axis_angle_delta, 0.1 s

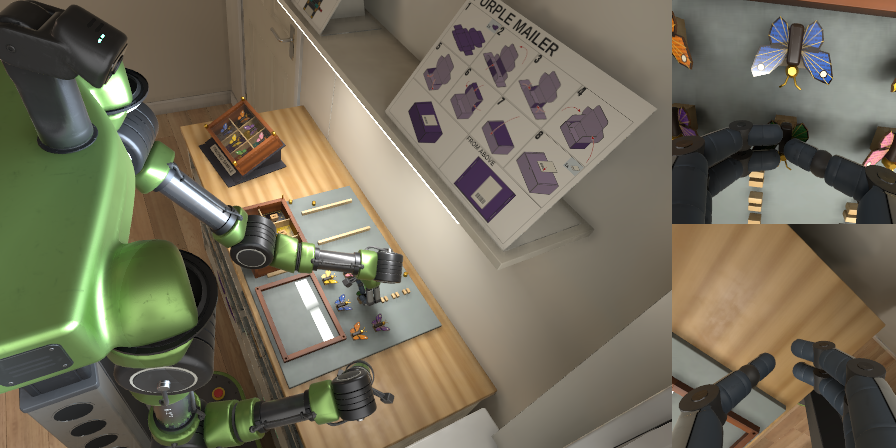R 413 -257 909, 1 0 -100, -70 -71 -1, 14, tips 0 -16 146, 12 15 147, -12 15 147. L 609 28 838, 1 -4 -100, -2 100 -4, 1, tips 0 9 128, 12 -10 130, -12 -10 130. Base. Camera 108 -543 1982, 36 56 -75, 90 -42 11

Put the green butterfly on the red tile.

right position: 0.0 0.0 0.5; gripper: 1.4; thumb: 0.0 0.0 0.0; index: 0.0 0.0 0.0; middle: 0.0 -0.1 0.0
left position: 0.0 0.0 0.5; gripper: 0.0; thumb: 0.0 -0.2 -0.1; index: 0.0 0.1 -0.1; middle: 0.0 0.2 -0.1
base: 0.0 0.0 0.0
